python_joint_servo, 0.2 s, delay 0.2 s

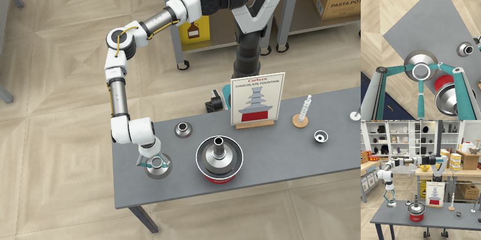R joints 100 73 -107 71 -86 83 70, 521 -557 207, 0 -1 -100, -29 96 -1, 43, tips 0 -27 199, 25 15 199, -23 14 199. Torso joints 420. Base. Camera 1087 -431 1519, -49 1 -87, 21 97 -11
arm.servo_j([1.738, 1.279, -1.860, 1.235, -1.498, 1.451, 1.220])
arm.gripper.move(0.043)
arm.move_thumb(0.000, -0.027, 0.199)
arm.move_index(0.025, 0.015, 0.199)
arm.move_middle(-0.023, 0.014, 0.199)
torso.move(0.420)
base.move(0.000, 0.000, 0.000)

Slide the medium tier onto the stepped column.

arm.servo_j([1.879, 1.235, -1.837, 1.403, -1.488, 1.608, 1.429])
arm.gripper.move(0.029)
arm.move_thumb(0.000, -0.010, 0.194)
arm.move_index(0.004, 0.000, 0.192)
arm.move_middle(-0.003, 0.001, 0.192)
